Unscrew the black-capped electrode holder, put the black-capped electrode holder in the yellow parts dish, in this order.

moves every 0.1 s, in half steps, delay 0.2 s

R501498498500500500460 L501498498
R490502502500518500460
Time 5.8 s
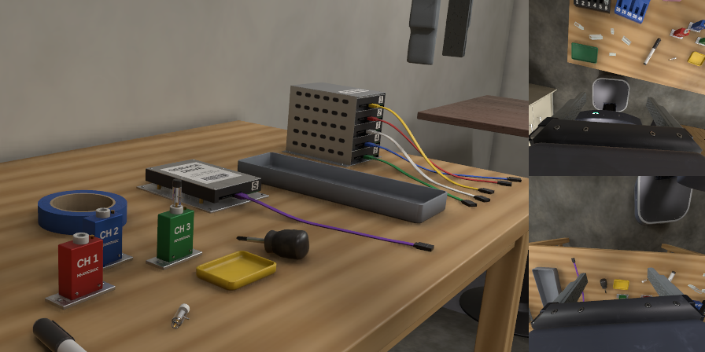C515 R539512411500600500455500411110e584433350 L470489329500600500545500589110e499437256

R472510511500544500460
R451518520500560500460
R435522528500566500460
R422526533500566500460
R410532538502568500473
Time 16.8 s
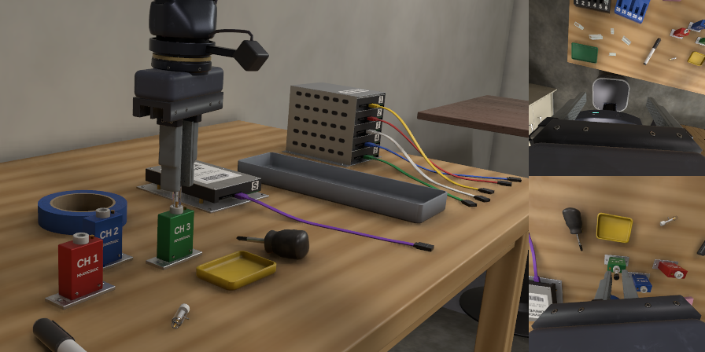C515 R478554439500600500449500414018e532476386 L471489329500600500545500589110e499437256

R501498498500614500500
R501498496500612500500e493504498
R501498498500612500500
R501498498500614500500
R500498498500614500500
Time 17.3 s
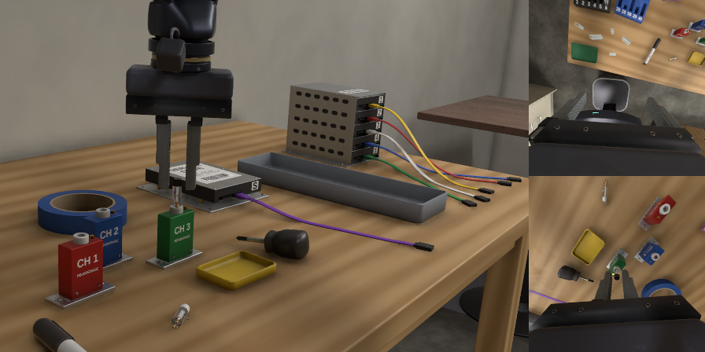C515 R478554439500600500400500500018e530476383 L470489329500600500545500589110e499437256

R499498496500614500500
R501498496500612502500
R501498498500612502500
R501498498500614500500
R501498498500612498495
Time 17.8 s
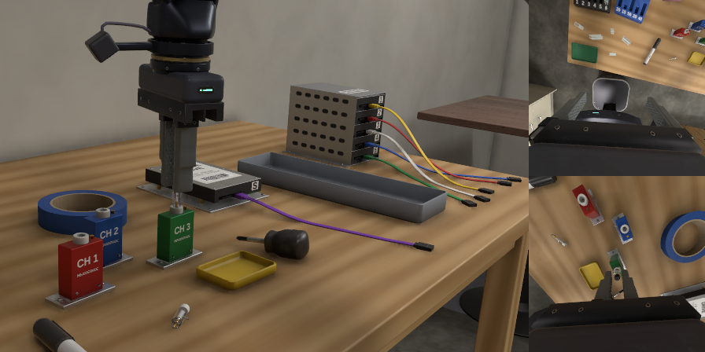C515 R478554439500600500450500587018e527475381 L470489329500600500545500589110e499437256

R501498498502612500500
R501498498502596500500
R501498496500556500495
R501498498500516500496
R501498498500500500497
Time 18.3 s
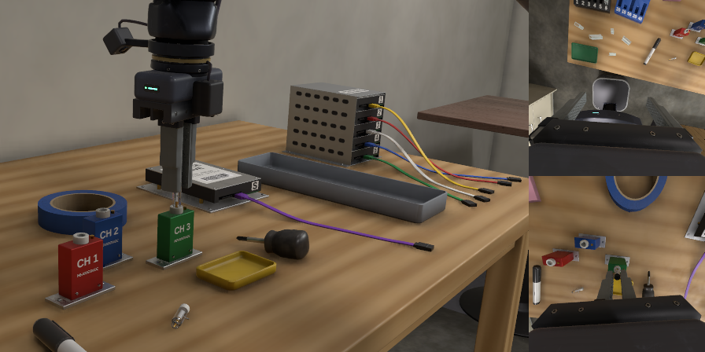C515 R478554439500600500546500589013e524475379 L470489329500600500545500589110e499437256

hold
hold
R501498496500454500497
R501498496500408500500
R501498496500390500500
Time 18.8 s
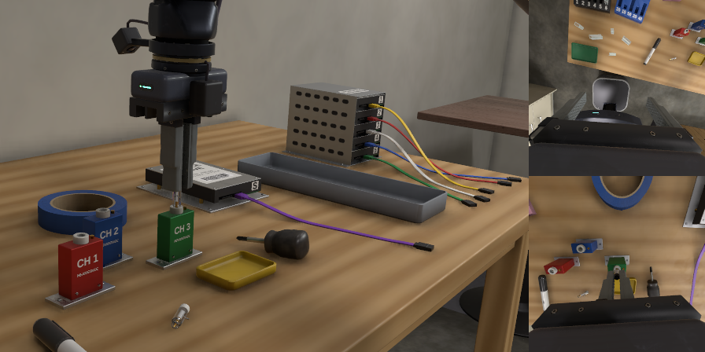C515 R478554439500600500552500585009e523476379 L471489329500600500545500589110e499437256

R501498496500388500500
R501498496500386500500
R501498496498388500500
R501498496498388500500
R501498496500388500500
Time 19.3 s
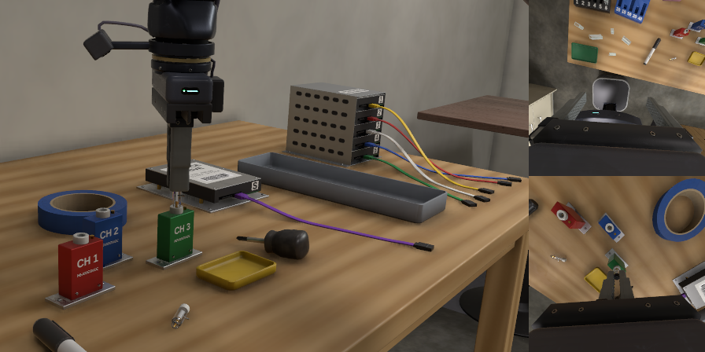C515 R478554440500600501460500592009e526475381 L471489329500600500545500589110e499437256

R501498496500386500500
R501498496498388500500
R501498496498384500500
R501498494500384500500
R501498494500386500500
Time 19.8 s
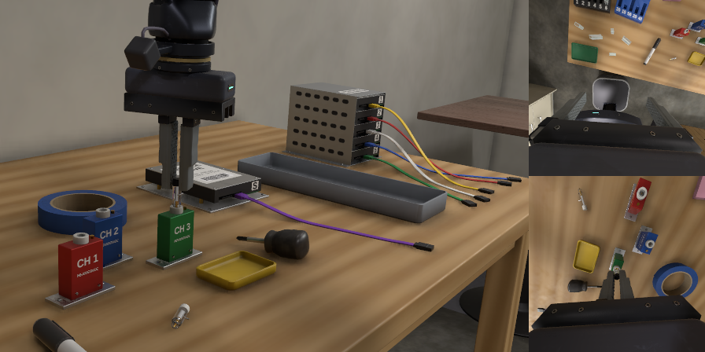C515 R478554440500600500401500513009e529476383 L470489329500600500545500589110e499437256

R501498496498388500500
R503498495498386500500
R503498495500386500500
R503498495500386500500
R503498495500388498500
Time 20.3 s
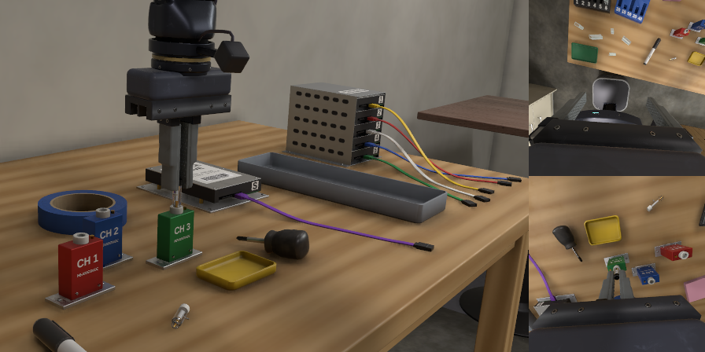C515 R478554440500600500440500420009e532476386 L470489329500600500545500589110e499437256

R503498495500388498500
R503498495500386500500
R503498495498388500500
R503498497500388500500
R503496497500388500500
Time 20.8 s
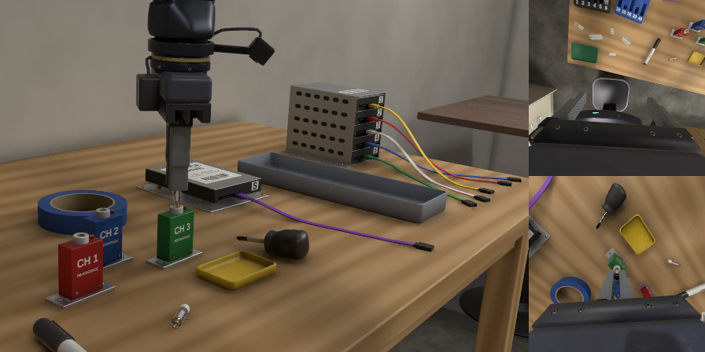C515 R478554439500600501540501408009e535477388 L470489329500600500545500589110e499437256

R501496498500386500500
R501496498500388498500
R501494498500388500500
R501494498500388500500e511514512
R501494498500396500500
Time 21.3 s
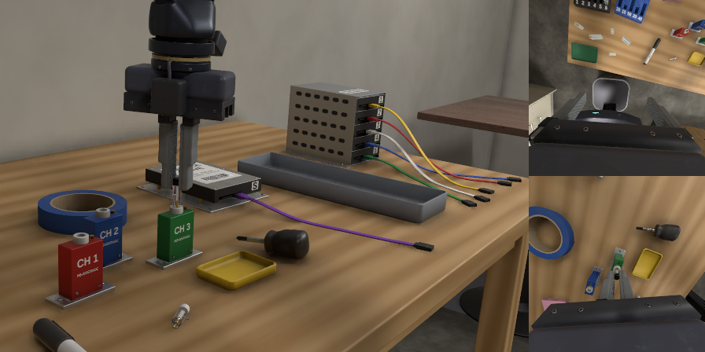C515 R478554439500600500599500489009e537479390 L471489329500600500545500589110e499437256

R501494498500432500500 L501500496
R501494498500476502500
hold
hold
R501498498500500500500
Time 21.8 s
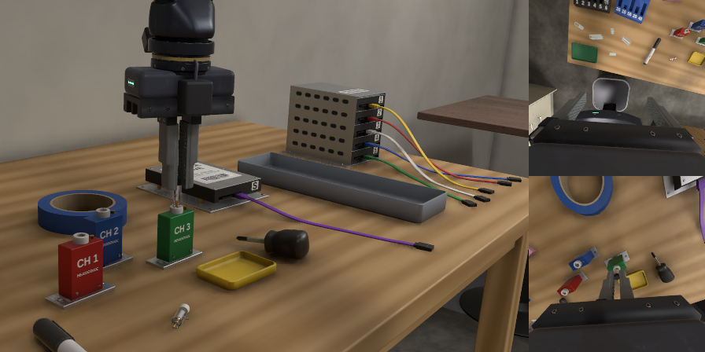C515 R478554439500600500583500556009e539481392 L470489329500600500545500589110e499437256

hold
hold
hold
R501498498500500500509
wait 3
R501498496500504500500
R501496496500540500500
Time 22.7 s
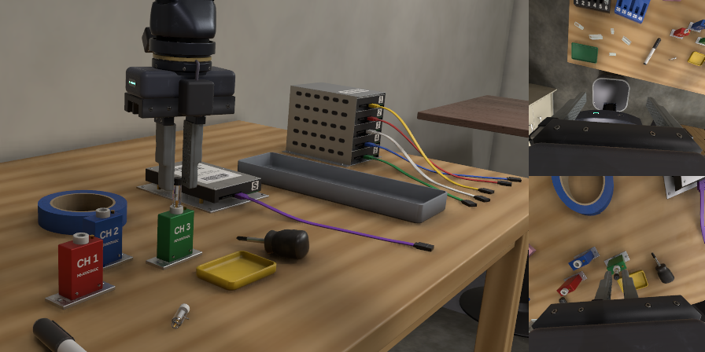C515 R478554440500600500582500557018e539481392 L470489329500600500545500589110e499437256

R499494496500582500500
R500494498500606500500
R501496498500614500500
R501498498500614500500
R501498496500614500500
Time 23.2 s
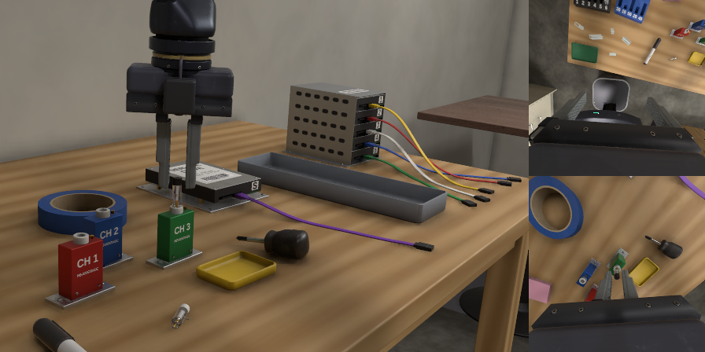C515 R478554440500600500600500500018e538480391 L470490329500600500545500589110e499437256

R501498496500612500500
R501498496500612500500
R501498498500612498500
R501498498500616498500
R500498498500612500500
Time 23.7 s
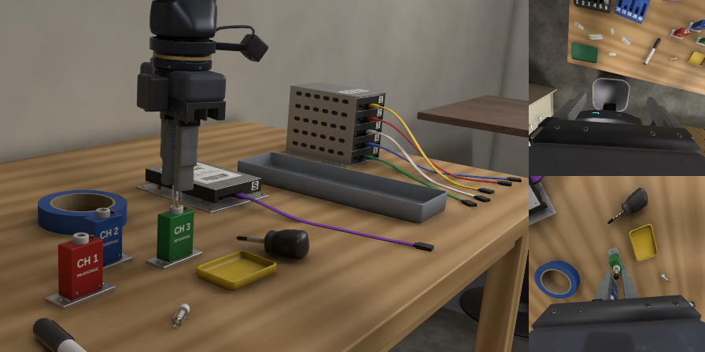C515 R478554439500600500549500413018e536478389 L470489329500600500545500589110e499437256

R501498498500612500500
R501498498500612500500
R501498496500612500500
R501498496500614500500
R501496498500614500500
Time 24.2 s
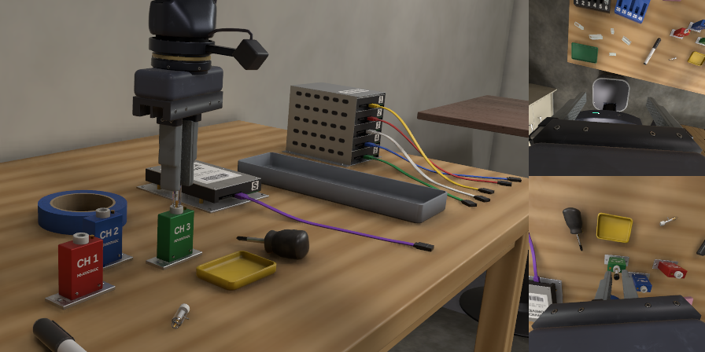C515 R478554439500600500450500413018e533477386 L470489329500600500545500589110e499437256

R501496498500614500500
R501498498500612500500
R499498496500612500500e491504496
R501498498500614500500
R501498498500614500500
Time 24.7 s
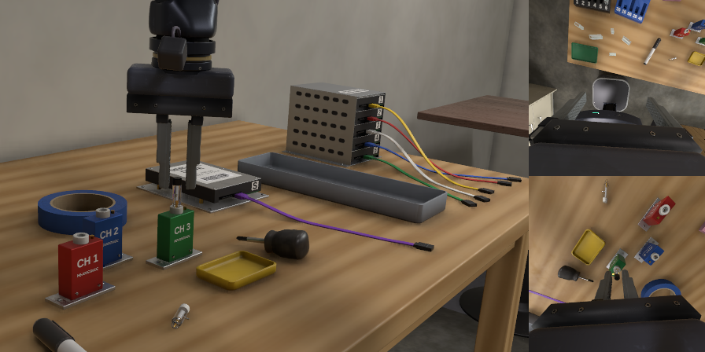C515 R478554439500600500400500500018e530475384 L470489329500600500545500589110e499437256

R501498498500614500500
R501498496500614500500
R501498498500612500500
R501498498500614500500
R501498498500612500495
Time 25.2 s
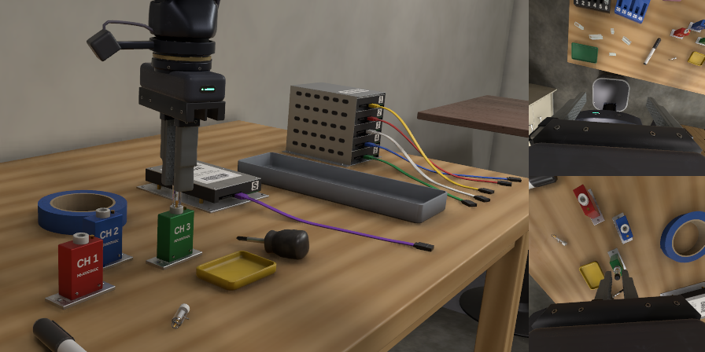C515 R478554439500600500450500587018e527475382 L470489329500600500545500589110e499437256

R501498498500612500500
R501498498500612500500
R499496496502576500500
R501498498502532500496
R501498498
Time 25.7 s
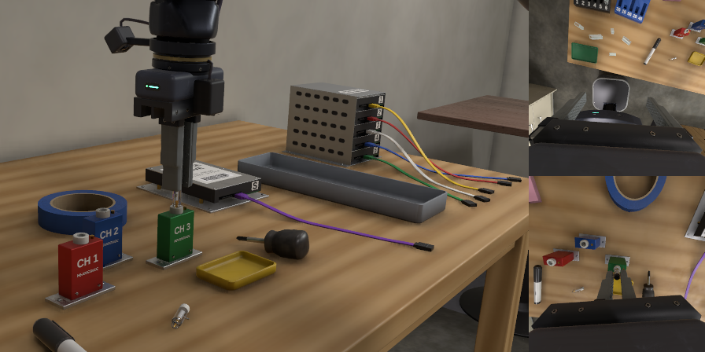C515 R478554439500600500547500588013e524475379 L470489329500600500545500589110e499437256

R501498496500500500497
hold
hold
R501498496500452500500
R501498496500406500500
R501498496500388500500
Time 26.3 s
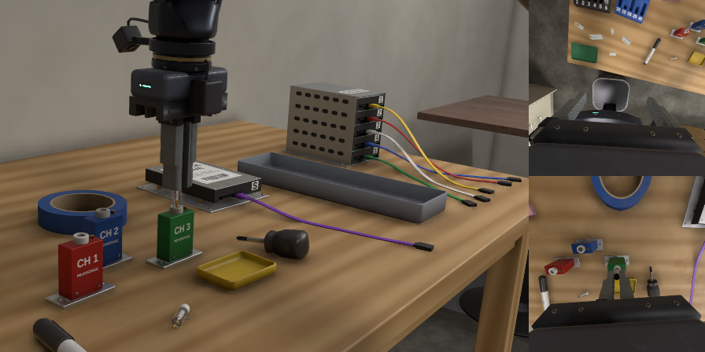C515 R478554440500600500553500585009e524475378 L470490329500600500545500589110e499437256

R501498496500386500500
R501498496498386500500
R501498496498386499500
R501498496500384500500
R501498496500384500500
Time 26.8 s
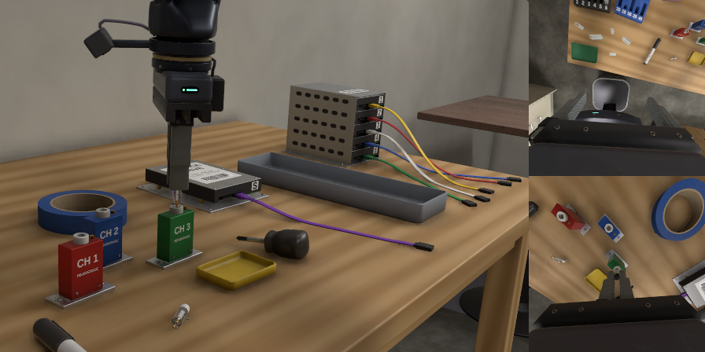C515 R478554440500600500462500592009e526475381 L470490329500600500545500589110e499437256

R501498496500386500500
R501498496500384500500
R501498496498384500500
R501498496498388500500
R501498496500386500500
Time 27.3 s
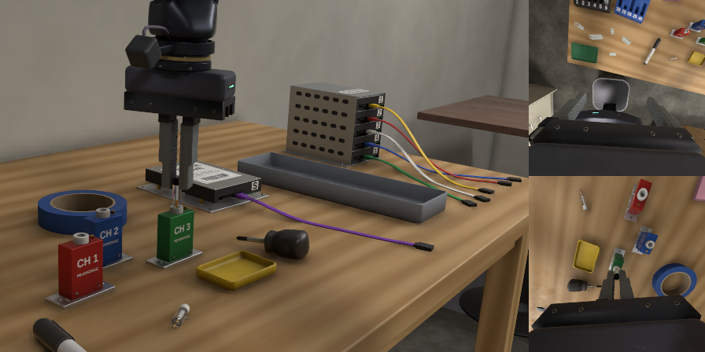C515 R478554440500600501401500511009e529475383 L470489329500600500545500589110e499437256

R501498496500386500500
R501498496500386500500
R501498496500386500500
R501498496500386500500
R503498495500388500500
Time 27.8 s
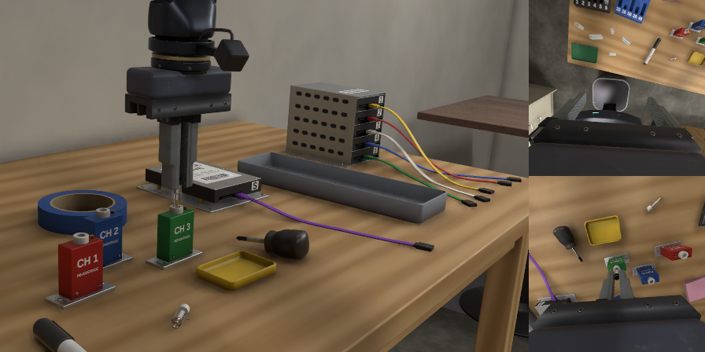C515 R478554440500600500440500420009e532476385 L470489329500600500545500589110e499437256

R503498495500384500500
R503498495500386500500
R501498496498384499500e509518512
R501498496498384499500
R501496496500386500500
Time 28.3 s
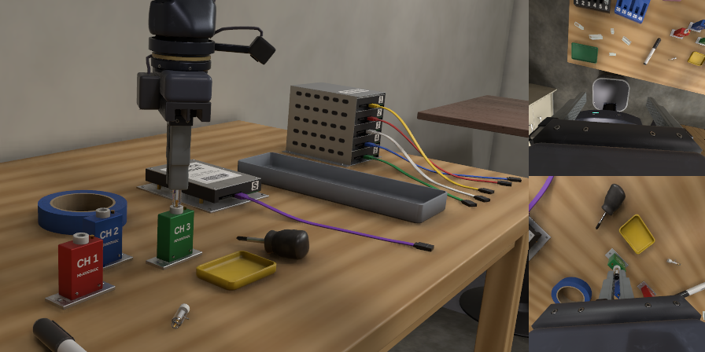C515 R478554440500600501538501408009e535477388 L470490329500600500545500589110e499437256

R501496496500386502500
R501496498500388500500
R501494498500388500500
R501494498498386500500
R501494498498394500500
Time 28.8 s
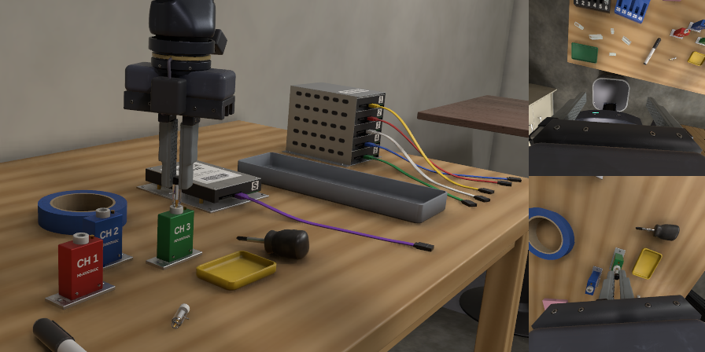C515 R478554439500600500599500488009e537479390 L471489329500600500545500589110e499437256

R501494496500434500500
hold
R501494496500496502500
hold
hold
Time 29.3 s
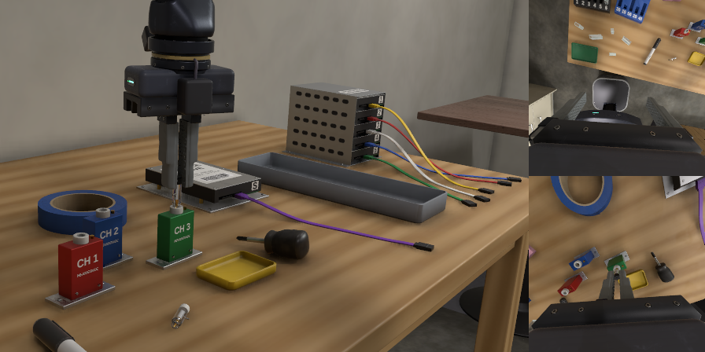C515 R478554439500600500583500556009e538481391 L470489329500600500545500589110e499437256

R501498498500500500500
hold
hold
hold
R501498498500500500509
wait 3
R501496498500504500500
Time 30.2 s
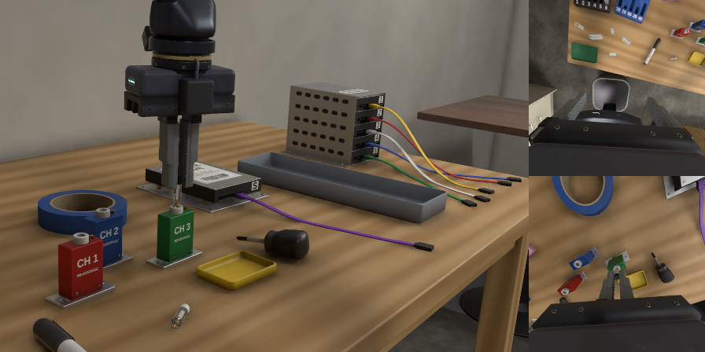C515 R478554439500600500583500556009e539481391 L470489329500600500545500589110e499437256

R501496496500538500500
R501496496500582500500
R501496498500608500500
R500496498500614500500
R501498498500614500500
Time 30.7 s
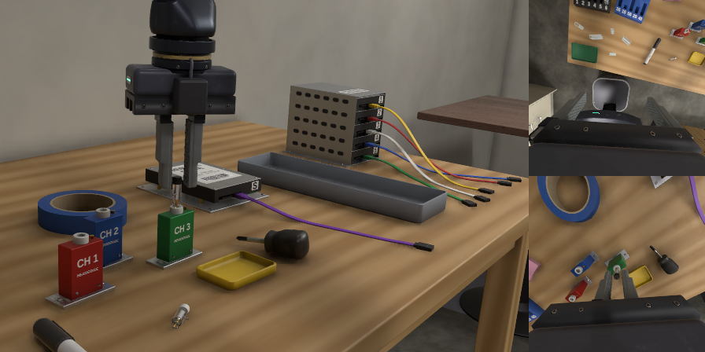C515 R478554439500600500595500531018e538480391 L470490329500600500545500589110e499437256

R501498496500612500500
R501498496500614500500
R501496498500614500500
R502498500500616500500
R501498498500612500500
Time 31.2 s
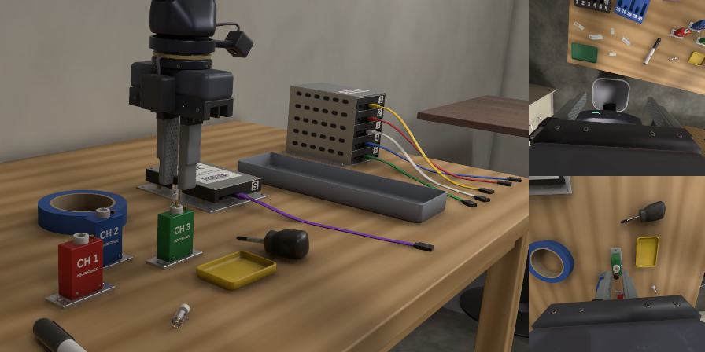C515 R478554439500600500575500433018e536478389 L470489329500600500545500589110e499437256

R501498496500612498500
R501496498500614498500
R500498498500614500500
R501498498500612500500
R501498496500614500500
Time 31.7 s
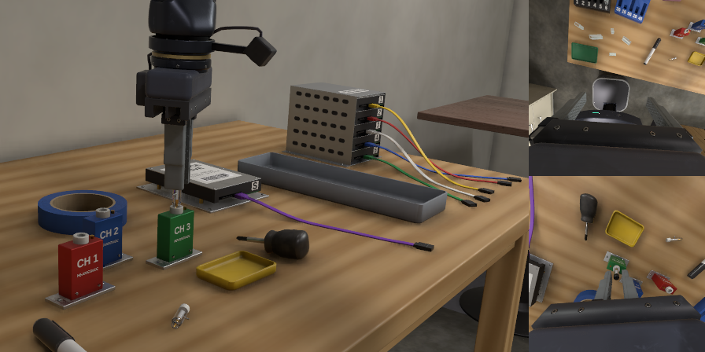C515 R478553439500600500478500402018e533477386 L470489329500600500545500589110e499437256

R501498496500614500500
R501498498500612500500
R501498498500612500500
R501498496500614500500
R501498498500612500500
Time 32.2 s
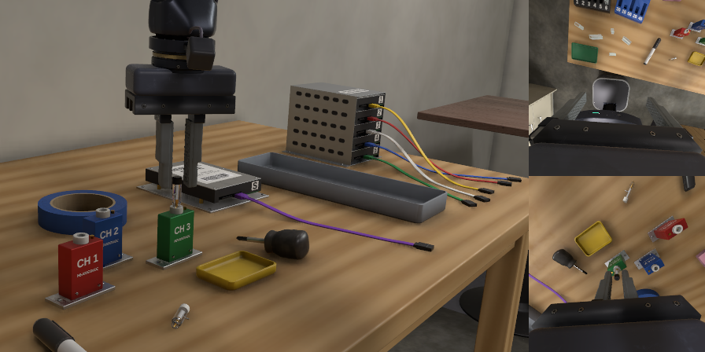C515 R478554439500600500405500469018e530476384 L470489329500600500545500589110e499437256

R501498498502614500500
R501498498502612500500
R501498496500616500500
R500496498500616500500e493506496
R501498498500612500500
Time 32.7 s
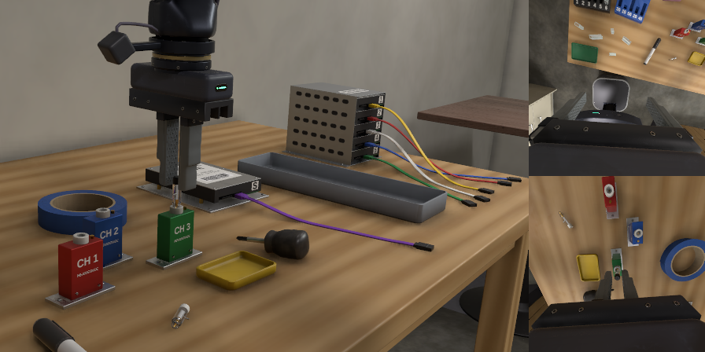C515 R478554439500600500425500566018e527475381 L470489329500600500545500589110e499437256

R501498498500612500495
R501498498500614500500
R500496498502612500500
R501498498502576500496
R501498496500530500500
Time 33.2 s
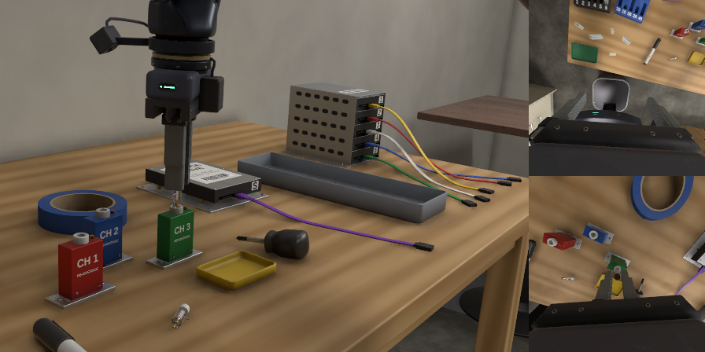C515 R478554439500600499521500598013e524475379 L470489329500600500545500589110e499437256

R501498496500506500497
hold
hold
R501498496500452500500
R501498496500406500500
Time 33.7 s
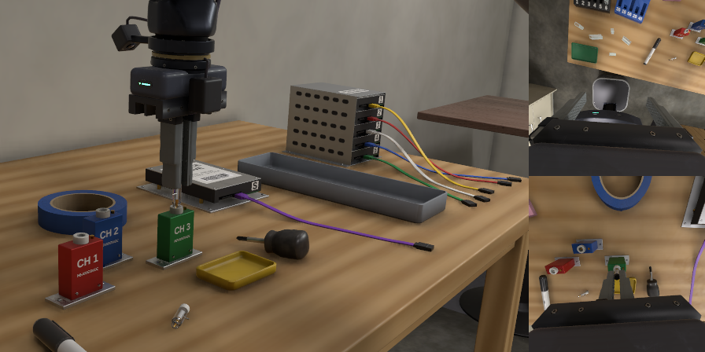C515 R478554440500600500553500585009e523475378 L470489329500600500545500589110e499437256

R501498496500390500500
R501498496498386500500
R501498496498384500500
R501498496500386500500
R501498496500388500500
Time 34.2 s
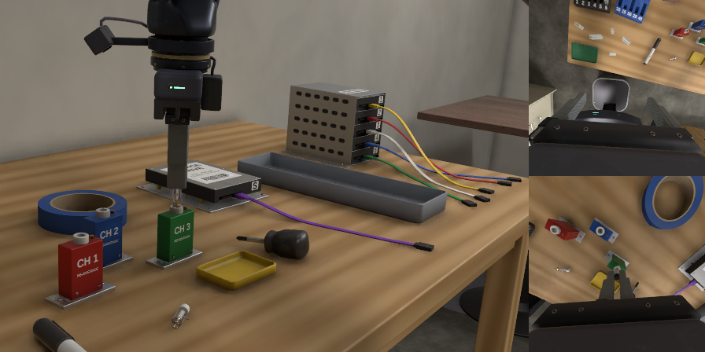C515 R478554440500600500481500598009e525475380 L470489329500600500545500589110e499437256

R501498496498386500500
R501498496498384500500
R501498496498386500500
R501498496500386500500
R501498496500388500500
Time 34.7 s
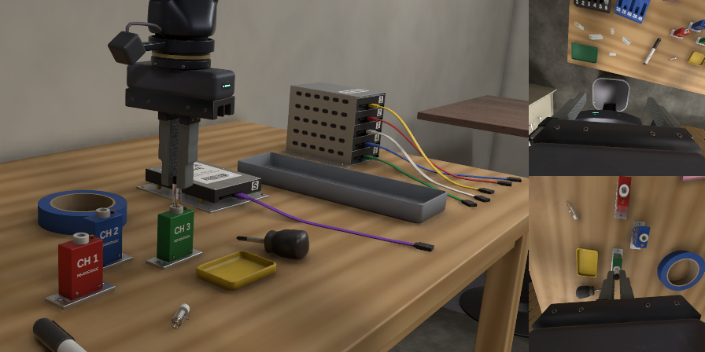C515 R478554440500600500406500533009e528475382 L470489329500600500545500589110e499437256

R501498496498388500500
R501498496498386500500
R501498496500388500500
R501498496500386500500
R501498496500386500500
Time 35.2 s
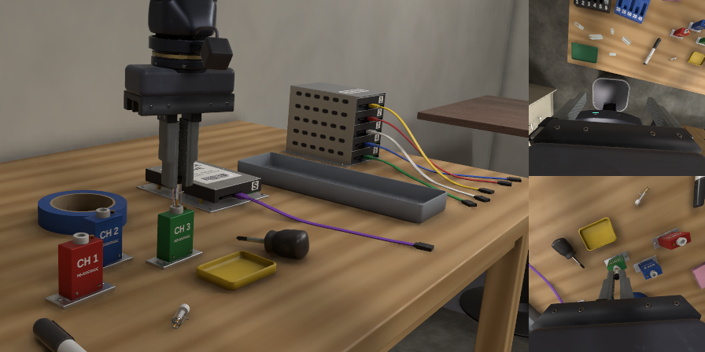C515 R478554440500600500425500434009e531476385 L470489329500600500545500589110e499437256

R501498496500388500500
R501498496498388500500
R501498496498388500500
R501498496500386500500
R501498496500386500500
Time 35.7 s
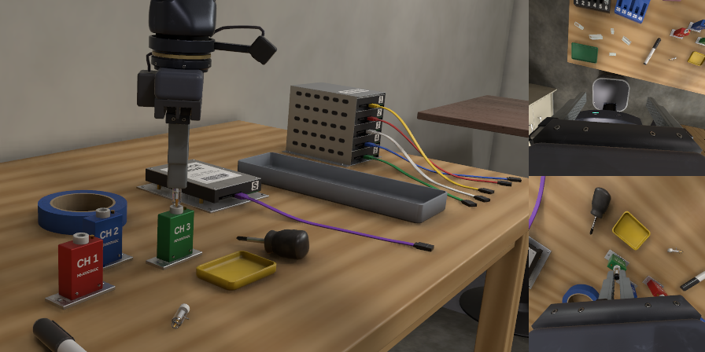C515 R478553440500600500519500402009e534477387 L470489329500600500545500589110e499437256

R501498496500386500500
R501496496500388500500
R501496496500386500500
R501496496500386500500
R501496496498386500500
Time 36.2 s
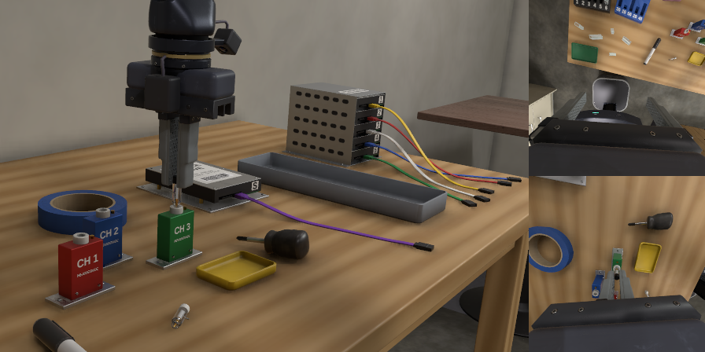C515 R478553439500600500595500468009e536478389 L470489329500600500545500589110e499437256

R501496496498392500500
R501498496500434500500
R501498496500476500500
hold
hold
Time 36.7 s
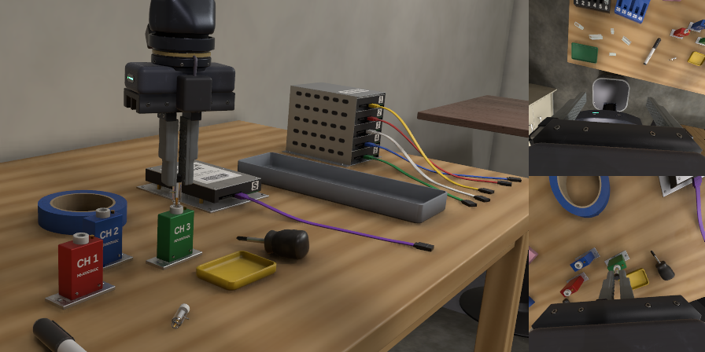C515 R478553439500600500584500555009e538480391 L470489329500600500545500589110e499437256

R501486498502502501500
R501474498507502504500e518482500
R511466495515502513500
R525466492525500517500
R543486481528500520500
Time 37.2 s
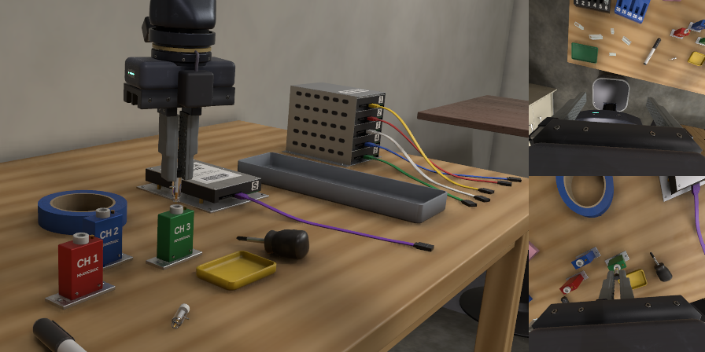C515 R477551439499600503583500556009e540478391 L470489329500600500545500589110e499437256

R555512470528500520500
R564532466528500520500
R562540466529500520500
R549542474527502518500
R530538480525500519500
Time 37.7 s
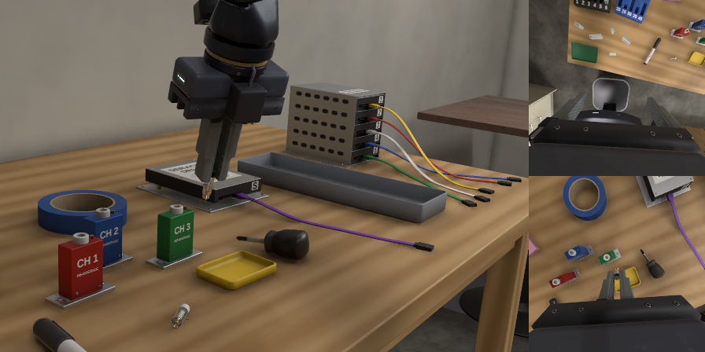C515 R489550435482595527583500556009e559457384 L471489329500600499545500589110e499437256

R518530491525500517500
R507518496519500512500e454488472
R501512494513500509500e465496484
R505516495508500506500e491508504
R503512497510500508500e514516523
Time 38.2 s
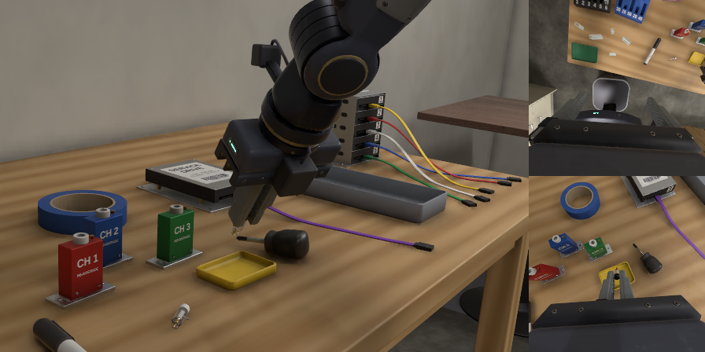C515 R497560431469583547583500556009e555450375 L470490329500600500545500589110e499437256

R499504502510500508500e523516525
R494496499508500506500
hold
hold
hold
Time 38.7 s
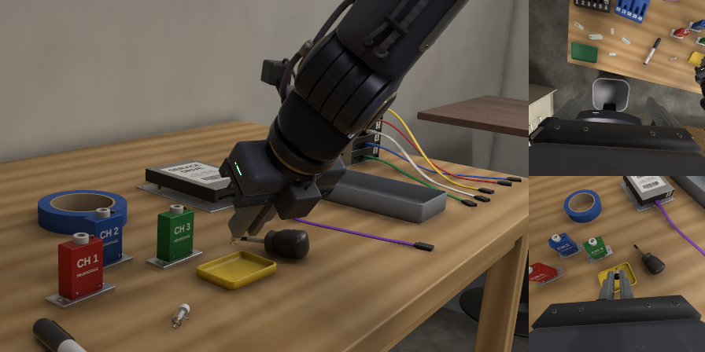C515 R497562431464577553583501556009e557452378 L471490329500600500545500589110e499437256

R502510500
R500520500
R500524498
R500520498
R501514498
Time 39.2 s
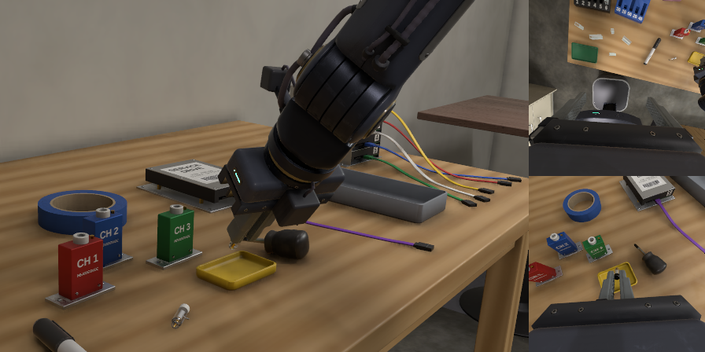C515 R496565431464577553583500556009e557454380 L470489329500600500545500589110e499437256

R501510498
hold
hold
hold
R500498498500500500514
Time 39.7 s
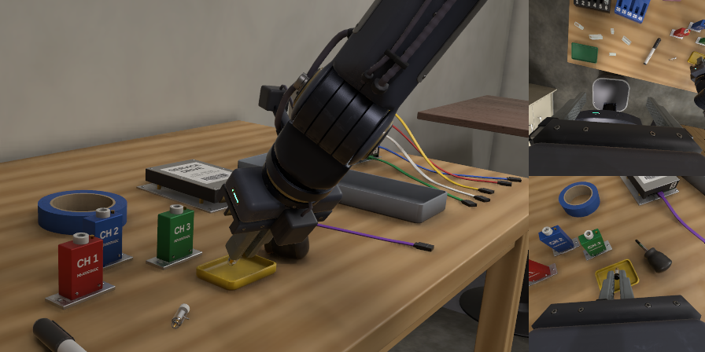C515 R496569431464577553583501556009e557457383 L470489329500600500545500589110e499437256

hold
hold
hold
hold
hold
R501490496
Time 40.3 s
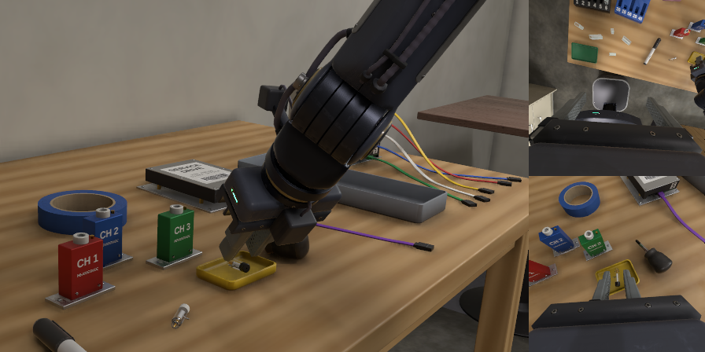C515 R496569431464577553583501556023e556457383 L470489329500600500545500589110e499437256

R503480495
R503464495
R505450495
R504436491
R506426490
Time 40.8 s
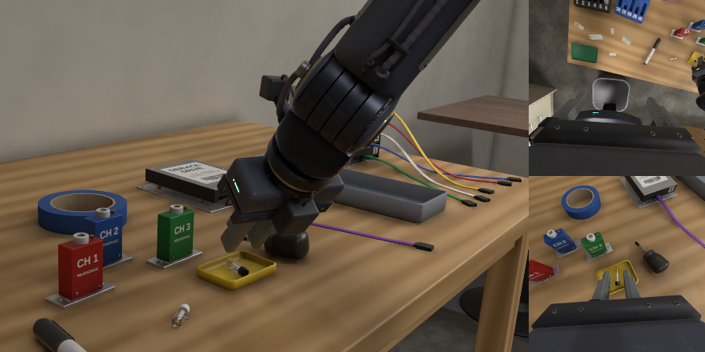C515 R496565431464577553583501556023e557454380 L470489329500600500545500589110e499437256

R506422490e491448428
R504428493e492454432
R502440493e513470460
R505454495e531484484
R505468495
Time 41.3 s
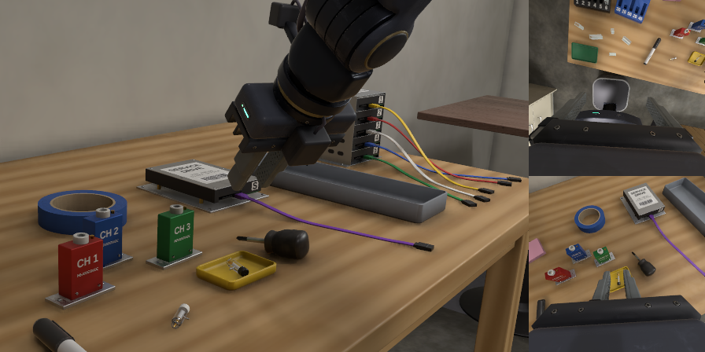C515 R497547429464577553583501556023e557441364 L470489329500600500545500589110e499437256

R503484495
hold
hold
hold
hold
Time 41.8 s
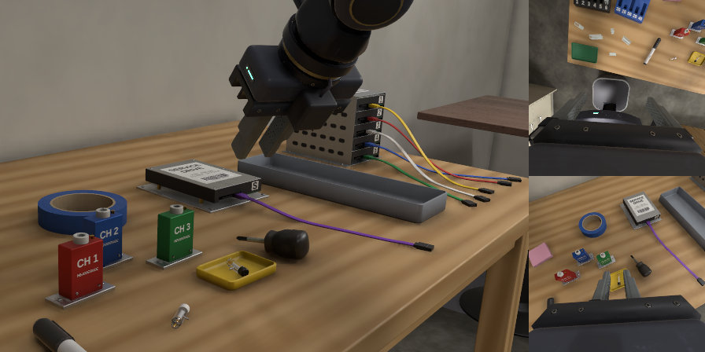C515 R498540428464577553583501556023e562439362 L470490329500600500545500589110e499437256

hold
hold
hold
hold
hold
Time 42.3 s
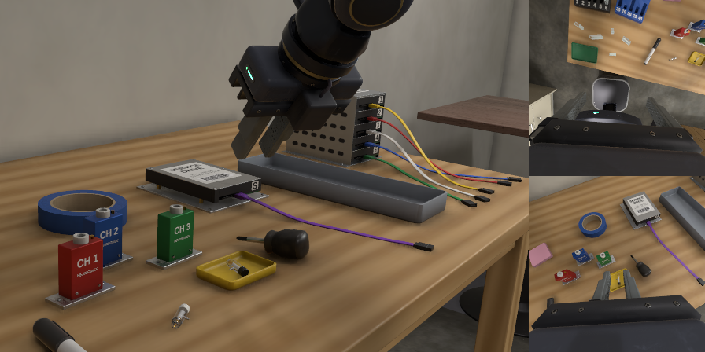C515 R498540428464577553583501556023e562439362 L470489329500600500545500589110e499437256

hold
hold
hold
hold
hold
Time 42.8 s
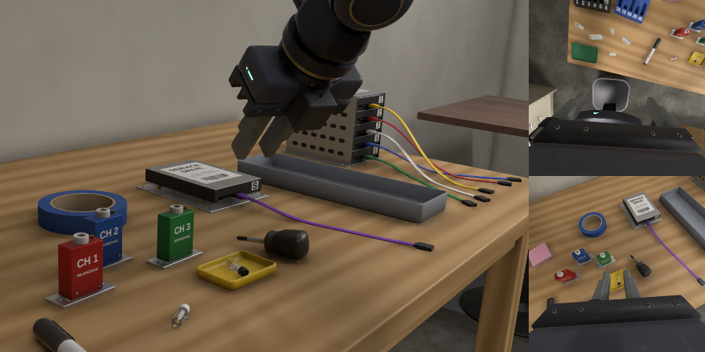C515 R498540428464577553583501556023e562439362 L470489329500600500545500589110e499437256

done
